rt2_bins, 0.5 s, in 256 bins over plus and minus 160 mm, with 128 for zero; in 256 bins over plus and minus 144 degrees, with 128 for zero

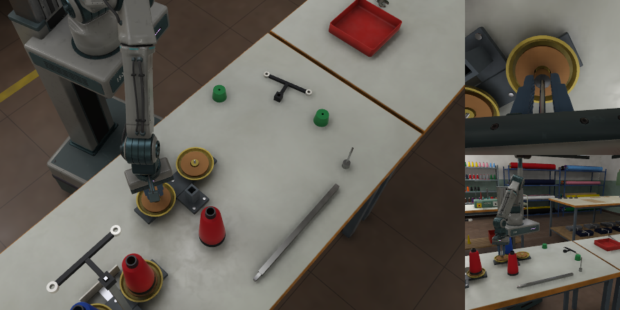R 454 -334 67, 1 0 -100, -65 -76 0, 21. Base. Camera 911 -770 1264, -23 46 -86, 89 46 0

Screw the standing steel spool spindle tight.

0 128 128 129 128 128 154 172 128 128 128
